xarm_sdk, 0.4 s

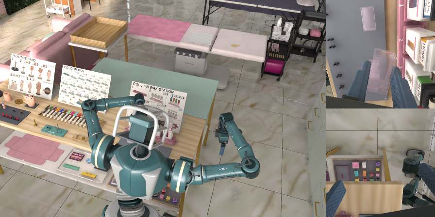R 376 -359 242, 0 -2 -100, -97 -23 0, 110. L 455 174 170, 3 -2 -100, 96 -28 3, 30. Base. Camera -857 -374 1466, 74 23 -63, 32 -95 4
right.set_servo_cartesian([376.4, -358.7, 241.6, 179.8, -0.9, -76.8])
right.set_gripper_position(850)
left.set_servo_cartesian([455.1, 174.2, 169.9, 178.0, 0.5, 73.9])
left.set_gripper_position(229)
base.move(0.0, 0.0, 0.0)

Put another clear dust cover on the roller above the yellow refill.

right.set_servo_cartesian([376.7, -358.7, 241.4, 179.8, -0.9, -76.8])
left.set_servo_cartesian([537.8, 180.1, 203.1, 171.7, 3.8, 89.1])
left.set_gripper_position(152)
